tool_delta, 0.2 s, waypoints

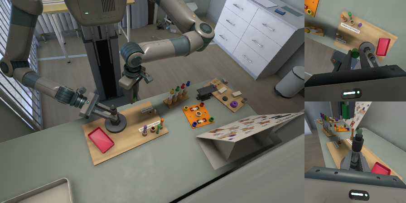R -131 754 455, 90 41 -16, -18 0 -98, 25. L -40 638 490, 0 100 0, -52 0 -85, 28. Base. Camera 847, 7 80 60, 100 -8 0

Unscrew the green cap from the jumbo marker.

R500500500500500500475 L504495550500500526472
